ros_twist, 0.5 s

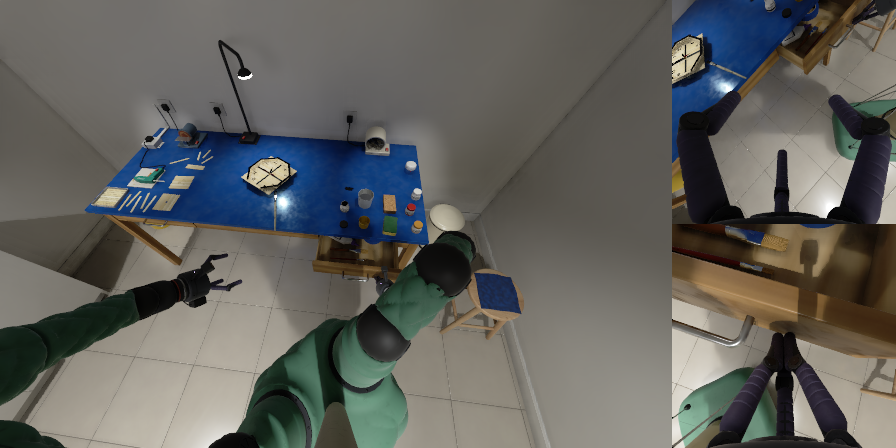R 213 -446 675, 64 -29 -71, -4 -94 35, 2. L 477 45 1004, 14 -76 -63, -95 -27 12, 102. Camera 29 -46 1722, 44 -35 -83, -62 -78 0

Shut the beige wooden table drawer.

right_twist: {linear: {x: 0.141, y: -0.141, z: -0.001}, angular: {x: 0.00, y: 0.00, z: 0.00}}
right_gripper: {position: 0.000}
left_twist: {linear: {x: 0.000, y: 0.000, z: 0.000}, angular: {x: 0.00, y: 0.00, z: 0.00}}
left_gripper: {position: 0.102}
